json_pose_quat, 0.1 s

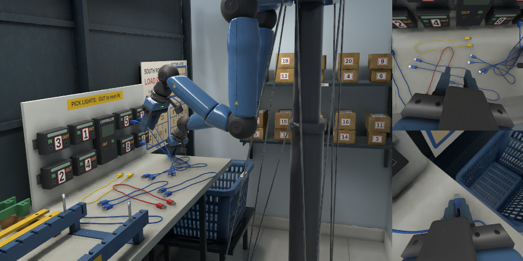R 556 -330 23, 50 -41 -76, -63 -77 0, 15. L 453 134 244, 48 -13 -87, -27 -96 0, 34. Base. Camera -189 1410 495, 33 -93 -19, -94 -33 -3
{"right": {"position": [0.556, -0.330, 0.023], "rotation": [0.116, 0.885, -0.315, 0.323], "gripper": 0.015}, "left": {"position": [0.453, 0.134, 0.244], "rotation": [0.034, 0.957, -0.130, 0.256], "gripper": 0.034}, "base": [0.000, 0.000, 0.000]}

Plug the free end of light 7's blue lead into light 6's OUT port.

{"right": {"position": [0.555, -0.325, 0.045], "rotation": [0.107, 0.893, -0.290, 0.328], "gripper": 0.000}}
